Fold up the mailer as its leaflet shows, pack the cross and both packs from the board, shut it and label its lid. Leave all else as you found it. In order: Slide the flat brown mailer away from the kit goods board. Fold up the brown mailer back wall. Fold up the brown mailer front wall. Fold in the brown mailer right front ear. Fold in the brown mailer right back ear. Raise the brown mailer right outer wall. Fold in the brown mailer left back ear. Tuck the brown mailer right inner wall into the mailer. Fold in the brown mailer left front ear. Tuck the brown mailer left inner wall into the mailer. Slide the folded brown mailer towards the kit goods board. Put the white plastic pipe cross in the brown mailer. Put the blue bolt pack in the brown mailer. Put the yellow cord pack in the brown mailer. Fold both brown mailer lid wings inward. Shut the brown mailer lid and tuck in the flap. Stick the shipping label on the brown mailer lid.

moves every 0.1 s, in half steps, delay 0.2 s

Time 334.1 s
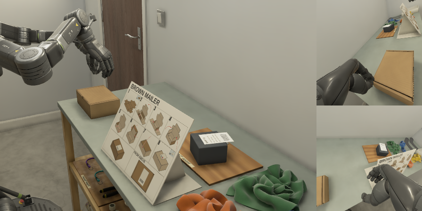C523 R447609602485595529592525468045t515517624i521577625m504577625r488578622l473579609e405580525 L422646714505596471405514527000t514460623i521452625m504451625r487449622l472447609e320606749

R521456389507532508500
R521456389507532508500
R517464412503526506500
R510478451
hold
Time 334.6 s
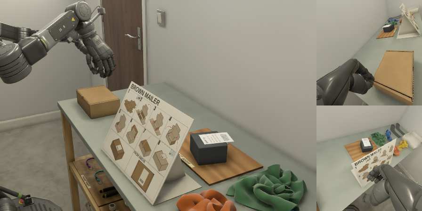C523 R453599576487592538578533447045t515517624i521577625m504577625r488578622l473579609e392574514 L422646714505596471405514527000t514460623i522452625m504451625r487449622l472447609e320606749

hold
R495498504500500500500
hold
hold
R497498501
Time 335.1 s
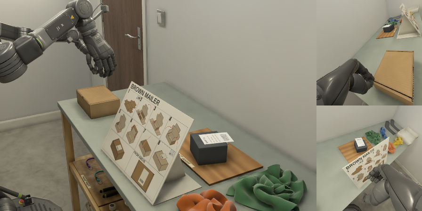C523 R454596570488591539574535443045t515517624i521577625m504577625r488578622l473579609e390573513 L422646714505596471405514527000t514460623i522452625m504451625r487449622l472447609e320606749

hold
hold
R498498504
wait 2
Li500497500
Lt500498499
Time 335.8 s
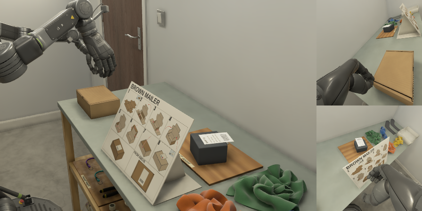C523 R454596570488591540574535443045t515517624i521577625m504577625r488578622l473579609e390573513 L422646714505596471405514527000t514460623i522451625m504451625r487449622l472447609e320606749

hold
B499497503
B496492508
B492485515
B489479522
B486473528
B484467534
B482461539
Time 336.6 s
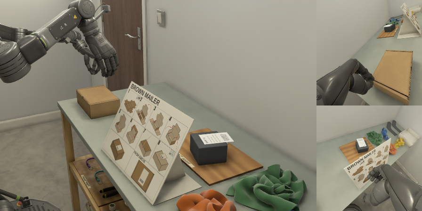C523 R456596571486591539576535445045t515517624i521577625m504577625r488578622l473579609e395573510 L418646713506596471404514524000t513460623i522451625m504451625r487449622l472447609e316606743

B479456545
Lt501497499 B477452548
B475447553
B474442558
B472439562
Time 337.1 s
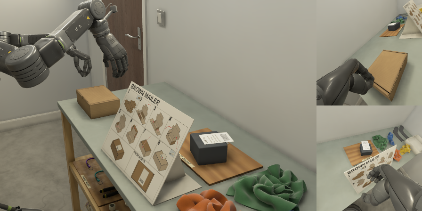C523 R465596568481591537583535457045t515517624i521577625m504577625r488578622l473579609e412573500 L407646704510596472401514510000t513460623i522451625m504451625r487449622l472447609e301606720

B471437564
B471435565
B470431568
Li500498500 B469431569
B469432569
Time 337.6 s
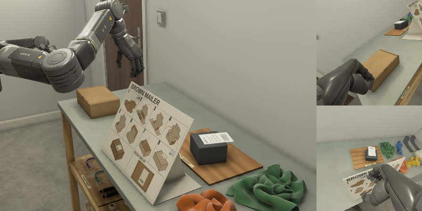C523 R476596568474591532590535474045t515517624i521577625m504577625r488578622l473579609e442573490 L394646689516596475401514491000t514460623i522451625m504451625r487449622l472447609e285606680

B469432569
B470431569
B470433567
Li501498500 B471435565
B472438563
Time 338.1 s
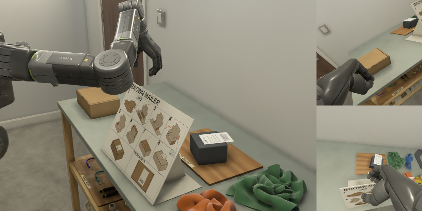C523 R492596571467591524594535499045t515517624i521577625m504577625r488578622l473579609e477573487 L380646666522596480408514464000t514460623i521451625m504451625r487449622l472447609e278606633

B473440560
B474444556
B476449552
B478454547
B480459542
